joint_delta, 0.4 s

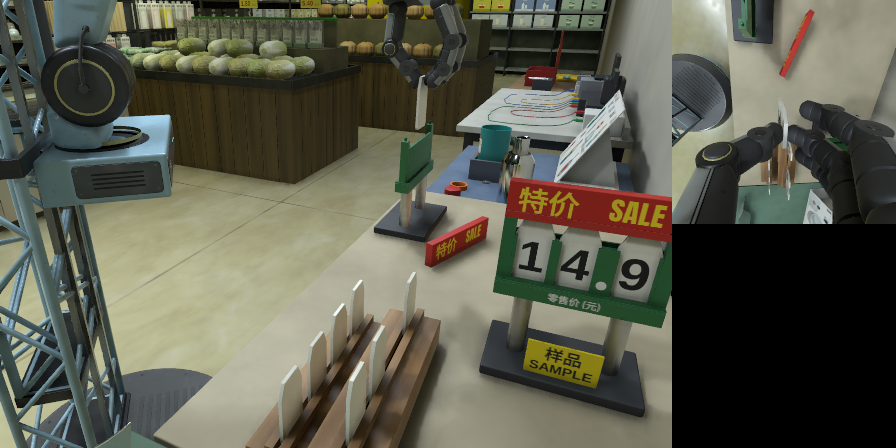R joints 1 10 -21 110 1 54 19, 600 -208 369, 8 -8 -99, 75 -65 12, 0, tips 0 -12 176, 30 26 178, 0 11 177, -30 25 178. Torso joints 507. Camera 228 -975 466, 25 88 -40, 96 -28 0

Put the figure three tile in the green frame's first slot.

R424536540459495510625500t500513494i500500500m500483492r500500501
